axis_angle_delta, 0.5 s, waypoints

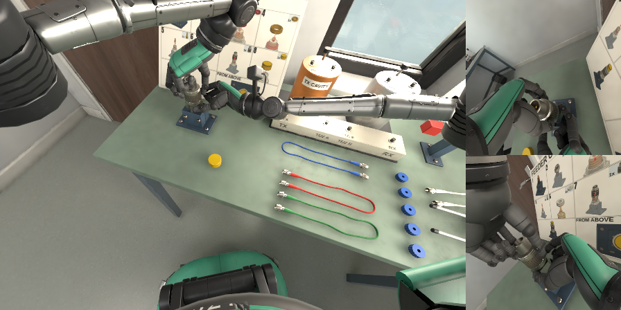R 582 3 76, 1 94 -35, 100 -1 1, 21, tips 17 23 124, 17 74 125, 6 45 62, -10 43 56, -22 42 50. L 586 11 114, 0 0 -100, -6 -100 0, 38, tips 16 -18 124, 24 -71 125, 6 -72 125, -10 -40 65, -21 -39 59. Base. Camera 181 -15 420, 52 -13 -84, -17 -98 4

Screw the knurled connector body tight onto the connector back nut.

right position: 0.1 0.0 0.1; rotation: 0.55 0.78 0.31 0.1; gripper: 0.6; thumb: 0.5 3.6 -1.4; index: 0.3 -3.3 -1.1; middle: 0.0 0.0 0.0; ring: 0.0 -0.1 0.0; little: 0.1 0.0 0.0
left position: 0.0 0.0 0.0; rotation: 0.00 0.00 -1.00 43.4; gripper: 2.2; thumb: 0.2 -3.0 -0.8; index: -0.2 1.6 -0.4; middle: 0.0 1.4 -0.5; ring: 0.0 0.0 -0.4; little: 0.1 -0.1 -0.4
base: 0.0 0.0 0.0
